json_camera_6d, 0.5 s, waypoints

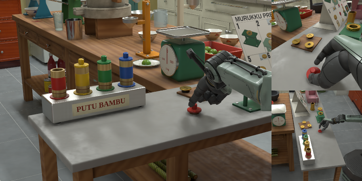R 199 32 1452, -45 61 66, 69 -23 69, 16, tips 20 31 148, 21 80 150, 8 52 89, -13 48 80. Camera 520, -2 -95 -30
{"arm": {"position": [0.199, 0.032, 1.452], "rotation": [-0.571, -0.759, 0.313, 0.688, -0.234, 0.687], "gripper": 0.016, "thumb": [0.020, 0.031, 0.148], "index": [0.021, 0.080, 0.150], "middle": [0.008, 0.052, 0.089], "ring": [-0.013, 0.048, 0.080]}}

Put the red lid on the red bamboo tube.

{"arm": {"position": [0.194, 0.042, 1.461], "rotation": [-0.570, -0.759, 0.314, 0.689, -0.233, 0.687], "gripper": 0.005, "thumb": [0.020, 0.038, 0.148], "index": [0.022, 0.070, 0.150], "middle": [0.008, 0.052, 0.089], "ring": [-0.013, 0.048, 0.080]}}
